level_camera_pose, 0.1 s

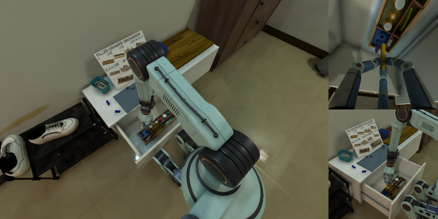R -138 872 325, -15 95 -28, 62 -13 -77, 8, tips 0 -12 147, 11 6 147, -10 6 146. Base. Camera 1048, 0 89 47, 100 0 0
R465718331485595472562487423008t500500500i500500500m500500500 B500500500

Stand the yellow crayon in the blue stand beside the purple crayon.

R464726333475589461551478417000t500508496i488491493m508496496
